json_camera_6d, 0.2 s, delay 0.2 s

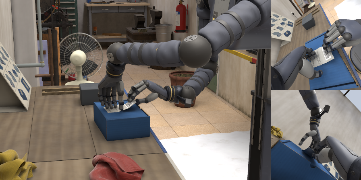R -12 40 1674, -85 51 -9, -44 -81 -39, 0, tips 15 41 124, 20 52 125, 4 52 125, -13 47 121, -28 50 109. L -65 57 1631, 13 98 15, 43 8 -90, 51, tips 15 -14 124, 21 -80 125, 4 -80 126, -13 -80 122, -27 -82 109. Base. Camera 1372, 0 -97 -24
{"right": {"position": [-0.012, 0.040, 1.674], "rotation": [0.272, 0.298, -0.915, -0.442, -0.806, -0.394], "gripper": 0.000, "thumb": [0.015, 0.041, 0.124], "index": [0.020, 0.052, 0.125], "middle": [0.004, 0.052, 0.125], "ring": [-0.013, 0.047, 0.121], "little": [-0.028, 0.050, 0.109]}, "left": {"position": [-0.065, 0.057, 1.631], "rotation": [0.895, -0.182, 0.406, 0.426, 0.084, -0.901], "gripper": 0.051, "thumb": [0.015, -0.014, 0.124], "index": [0.021, -0.080, 0.125], "middle": [0.004, -0.080, 0.126], "ring": [-0.013, -0.080, 0.122], "little": [-0.027, -0.082, 0.109]}, "base": [0.000, 0.000, 0.000]}

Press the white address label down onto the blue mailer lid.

{"right": {"position": [-0.012, 0.039, 1.674], "rotation": [0.272, 0.298, -0.915, -0.442, -0.806, -0.394], "gripper": 0.000, "thumb": [0.015, 0.049, 0.120], "index": [0.020, 0.048, 0.123], "middle": [0.004, 0.048, 0.123], "ring": [-0.013, 0.047, 0.121], "little": [-0.028, 0.051, 0.109]}, "left": {"position": [-0.064, 0.065, 1.633], "rotation": [0.896, -0.181, 0.406, 0.426, 0.086, -0.901], "gripper": 0.051, "thumb": [0.015, -0.014, 0.124], "index": [0.022, -0.080, 0.125], "middle": [0.004, -0.079, 0.125], "ring": [-0.012, -0.081, 0.122], "little": [-0.027, -0.082, 0.109]}, "base": [0.000, 0.000, 0.000]}
